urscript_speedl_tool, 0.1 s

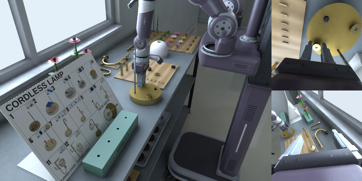R 0 299 1394, -63 49 -61, -69 1 72, 94. L 29 573 945, 0 100 0, -34 0 -94, 30. Base. Camera 1421, 0 55 84, 100 0 0

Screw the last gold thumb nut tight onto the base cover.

speedl(in_tool([0.000, 0.000, 0.000, 0.00, 0.00, 0.00]), a=5) # right
rq_move(0) # right
speedl(in_tool([-0.004, 0.008, -0.002, -0.01, -0.02, -1.97]), a=5) # left
rq_move(173) # left
set_base([0.000, 0.000, 0.00])
